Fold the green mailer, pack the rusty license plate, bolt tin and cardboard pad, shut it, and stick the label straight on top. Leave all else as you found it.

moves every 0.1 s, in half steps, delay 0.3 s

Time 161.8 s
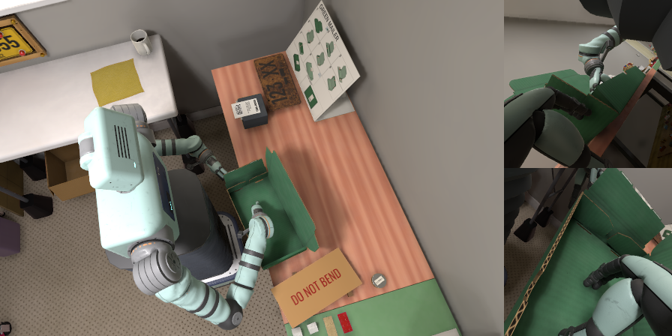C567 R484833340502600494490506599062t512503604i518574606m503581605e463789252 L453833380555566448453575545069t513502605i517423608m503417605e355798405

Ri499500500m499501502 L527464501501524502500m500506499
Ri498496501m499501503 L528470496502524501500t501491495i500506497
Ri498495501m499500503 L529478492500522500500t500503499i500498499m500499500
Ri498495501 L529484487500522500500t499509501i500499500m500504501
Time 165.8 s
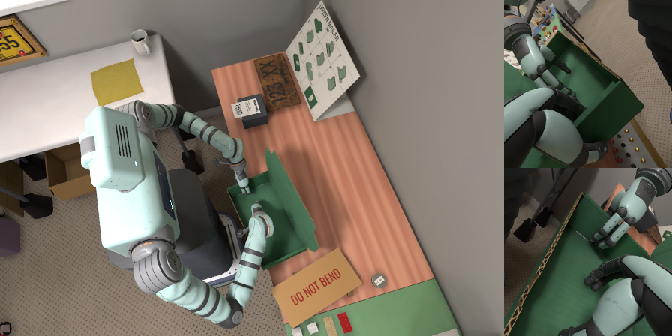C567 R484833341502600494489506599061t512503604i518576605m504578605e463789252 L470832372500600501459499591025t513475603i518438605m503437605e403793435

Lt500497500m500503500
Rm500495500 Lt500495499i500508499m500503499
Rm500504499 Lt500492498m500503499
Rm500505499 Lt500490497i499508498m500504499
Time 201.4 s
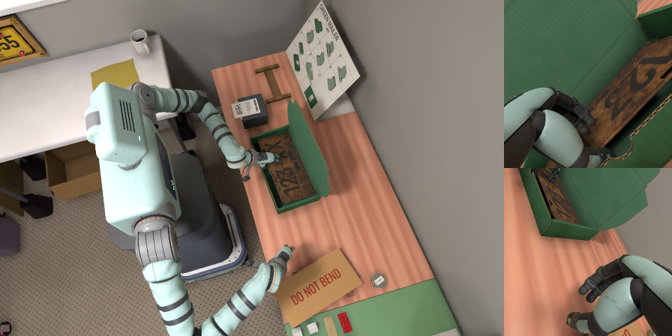C567 R508811298501600502564498577024t513521604i518558605m503558605e437770232 L500827394519598507406520471037t513487604i518437605m503439605e427785446

L498504501495500517500
L498490501496500515500t501498501
L496474499495500511500t500497501e508494500
L494462500496500507500e502498499
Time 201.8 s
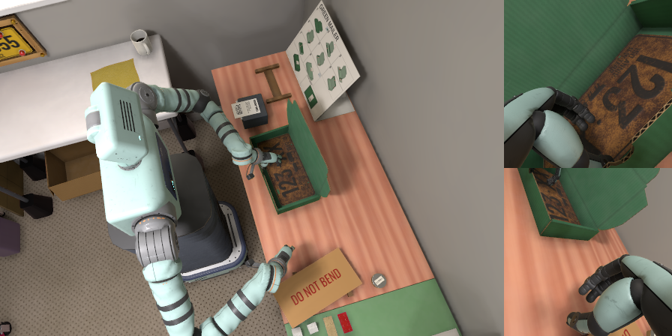C567 R508811298501600502564498577024t513521604i518558605m503558605e437770232 L500829394505600502405506470044t512491604i518434605m503434605e430784446

L492452500499500502500t500498500e507492504
L488434499505500491500
L486426498505500483500
L488450499504500487500
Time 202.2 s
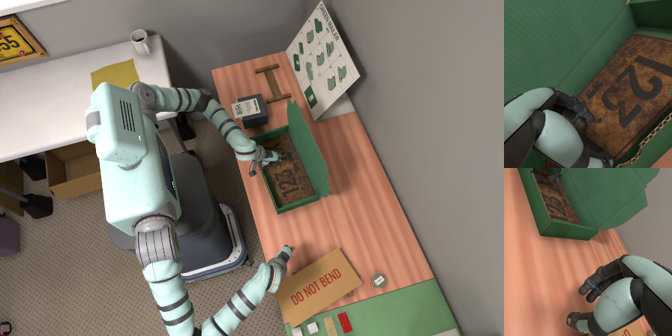C567 R508811298501600502564498577024t513521604i518558605m503558605e437770232 L499825393498600499404498470042t513489605i518434605m503434605e431783446

hold
hold
hold
L492486523496502484500
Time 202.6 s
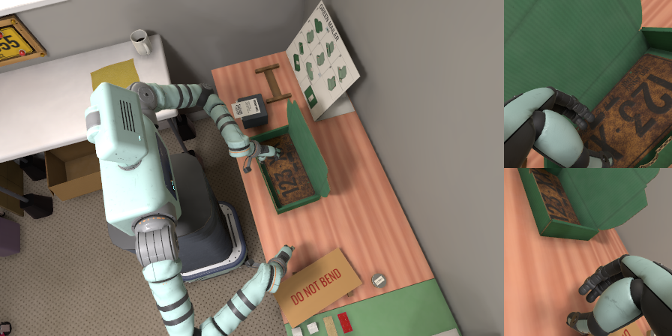C567 R508811298501600502564498577024t513521604i518558605m503558605e437770232 L497812393507600502405507471041t513488605i518434605m503434605e434778449

L483476545493504467500
L476472554493504460500
L476472556491502458500
L473466571487502451500
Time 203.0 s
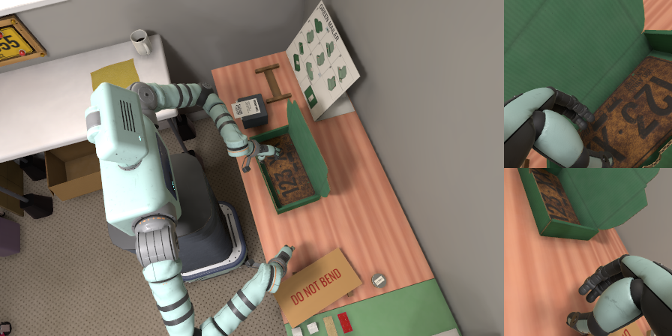C567 R508811298501600502564498577024t513521604i518558605m503558605e437770232 L497811395511599501405511471041t513488604i518434605m503434605e431779451

L469458587483502443500
L464458592483504443500
L463462587488506449500
L464466581492510456500
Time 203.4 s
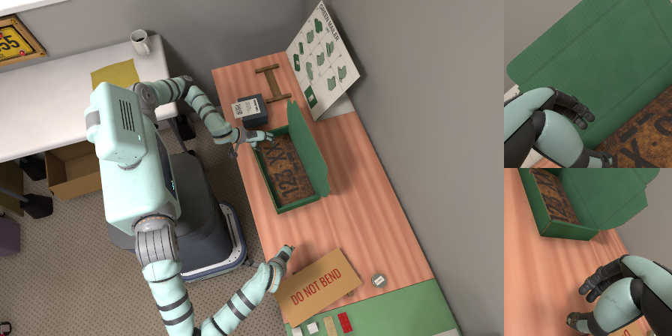C567 R507811298501600502564498577024t513521604i518558605m503558605e437770232 L493804407542590493413539471041t513488604i518434605m503434605e409781463

L470474570495512465500
L480488542499510481500
L492496514
hold
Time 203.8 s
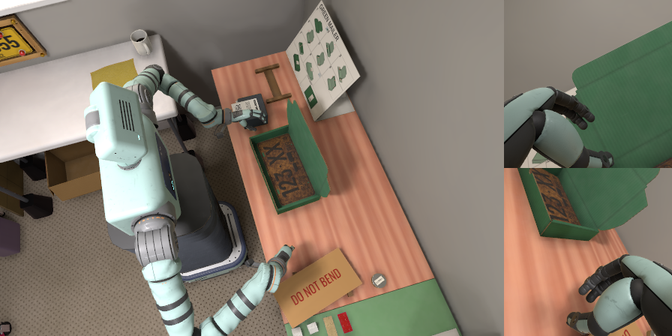C567 R507811298501600502564498577024t513521604i518558605m503558605e437770232 L486794428574565481433568470041t513488604i518434605m503434605e376773472

hold
hold
hold
L488494520521514498500e483478510
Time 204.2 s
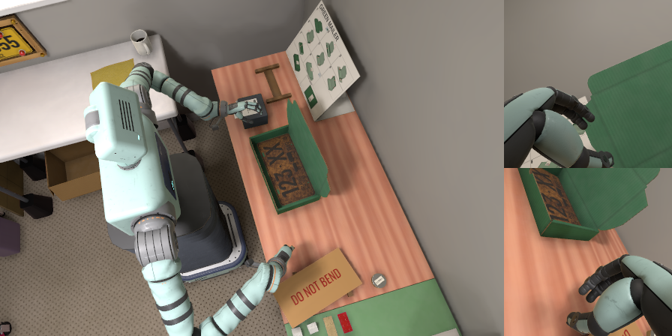C567 R507811298501600502564498577024t513521604i518558605m503558605e437770232 L485794431576561479435571472041t513488604i518434605m503434605e373773471

L480492540543528494500e468458518
L477492545550532493500e465460513
L479492538547534497500e456502485
L481498538531530507500e450562442
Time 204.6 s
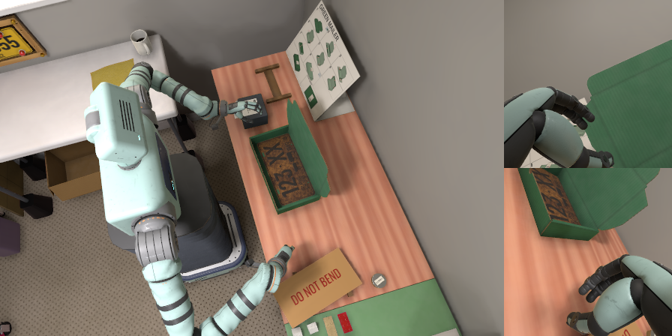C567 R508811298501600502564498577024t513521604i518558605m503558605e437770232 L484793433576562480435573480041t513488604i518434605m503434605e372771472

L476506541518526518500
L474508534511524526500
L476508526510520532500
L477512521510514538500
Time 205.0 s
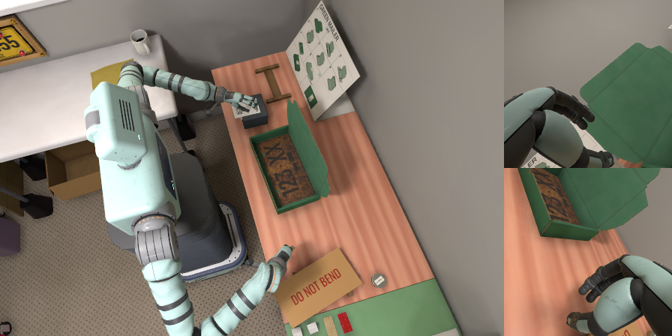C567 R507811298501600502564498577024t513521604i518558605m503558605e437770232 L480793442572567482436574520041t513488604i518434605m503434605e363772468

L479516515510510544500
L479520509515502550500
L476522504519496551500e556382543
L474524503521488550500e542438520
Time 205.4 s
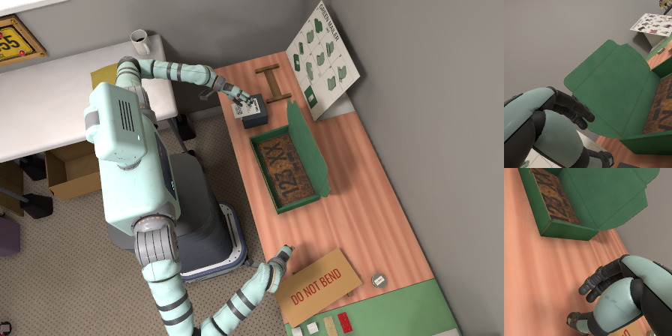C567 R507811298501600502564498577024t513521604i518558605m503558605e437770232 L473796448551583478424555535041t513488604i518434605m503434605e363762475

L477524502524484546500e537488508
L485512502517488530500
L494500500506494510500
hold
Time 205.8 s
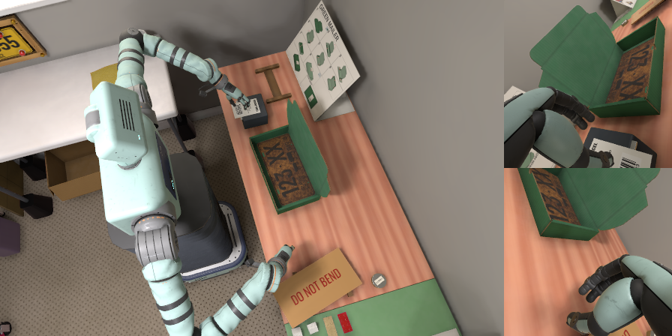C567 R508811298501600502564498577024t513521604i518558605m503558605e437770232 L466803451512599494408513537041t513488604i518434605m503434605e376739484

hold
hold
hold
L501498498
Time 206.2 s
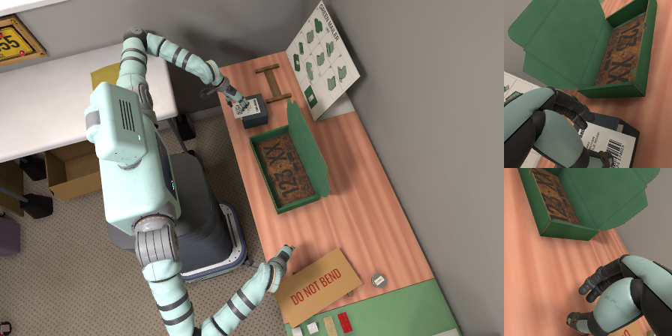C567 R508811298501600502564498577024t513521604i518558605m503558605e437770232 L465804451503600500406503534041t513488604i518434605m503434605e376740484

L501498496
hold
hold
hold
B502497500
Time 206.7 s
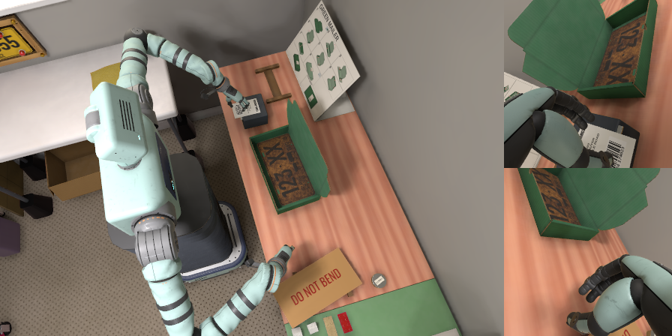C567 R508811298501600502564498577024t513521604i518558605m503558605e437770232 L465804451504600499406504534041t513488604i518434605m503434605e377740484

B506487500
L501496498 B512474500
B518461500
B522453500
B524449500
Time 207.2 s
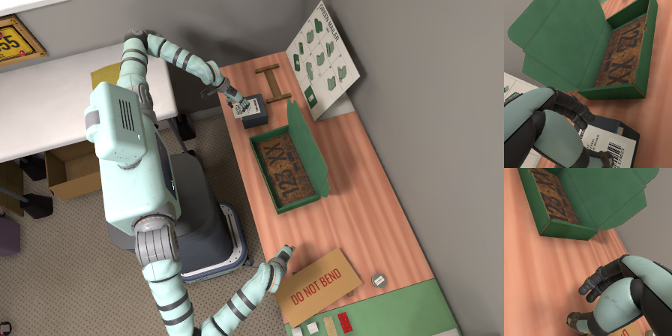C567 R508810298502600501564498577024t513521604i518558605m503558605e439770230 L466805450504600499406504534041t513488604i518434605m503434605e379740482

B523450500
B521456500
B517465500
B511477500
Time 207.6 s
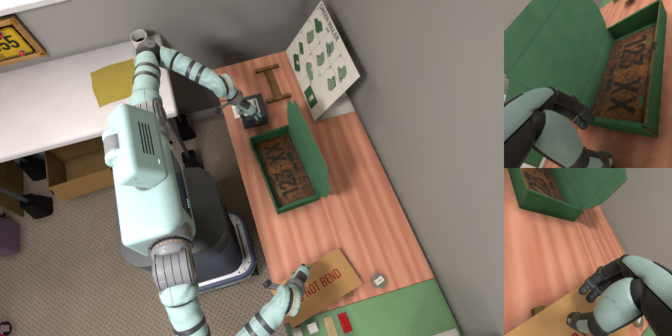C567 R524811279501600502564498577024t513521604i518558605m503558605e453770214 L481804432504600499406504534041t513488604i518434605m503434605e393740466

B504490500
hold
hold
hold
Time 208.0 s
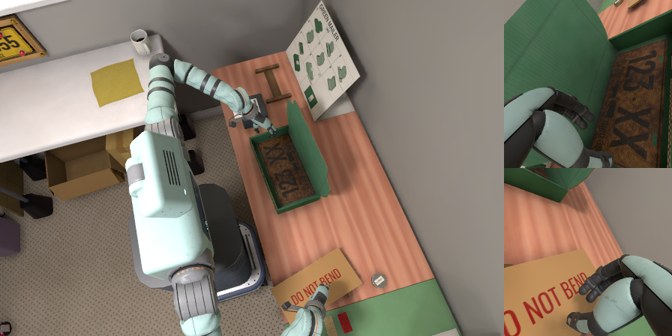C567 R536811266501600502564498577024t513521604i518558605m503558605e465770200 L494804418503600500406503534041t513488604i518434605m503434605e404739452

hold
hold
hold
hold
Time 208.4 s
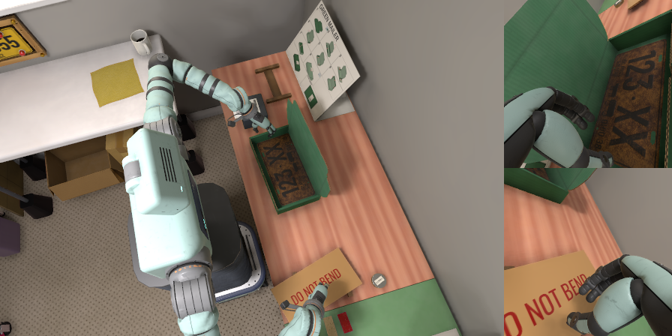C567 R534810267502600502564498577024t513521604i518558605m503558605e465770200 L492804420504600499406504534041t513488604i518434605m503434605e404740453

hold
hold
R519500505500524500500t500494500i500506500m500506500
R543504508500548500500t500489500i500511500m500511500
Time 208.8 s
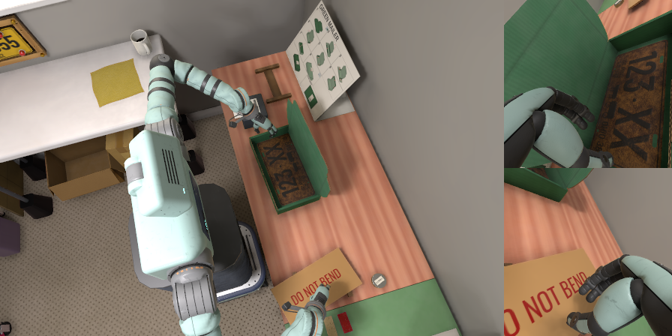C567 R535811266501600502564498577024t513521604i518558605m503558605e465770200 L493804419503600499406503534041t513488604i518434605m503434605e404740453

R555504511501552498500t500484500i500516500m500516500e526544541
R565504514501548498500t500483500i500516500m500516500e536546550
R582508519498540499500t500488500e556538560
R595508523498534499500e570530568
